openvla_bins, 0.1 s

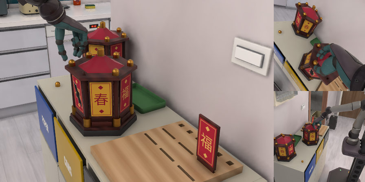R -204 -114 976, -1 91 42, 61 -33 72, 33, tips 15 23 124, 23 70 125, 6 70 125, -10 40 66, -22 39 60. Base. Camera 1450, 2 -91 -42

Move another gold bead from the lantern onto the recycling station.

128 132 130 128 128 128 87 128 128 128 128 128 128 128 128 128 128 128 128 128 128 128 128 128 128
